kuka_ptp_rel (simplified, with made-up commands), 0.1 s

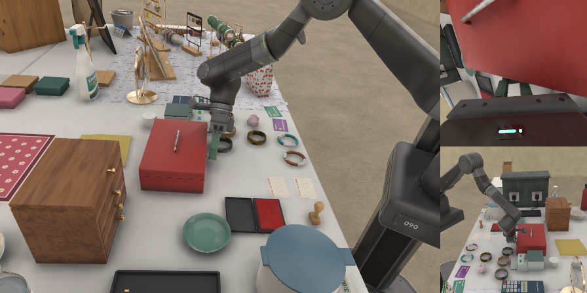R joints 89 71 55 37 72 -44, 151 -588 797, 57 20 -79, -69 -40 -60, 22. Torso joints 492. Camera 779 -267 1347, -73 -35 -59, -48 87 8

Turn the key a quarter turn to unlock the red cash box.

PTP_REL {A1 -0.68, A2 -0.87, A3 1.31, A4 -1.34, A5 -2.25, A6 0.51}
GRIP(0.0)
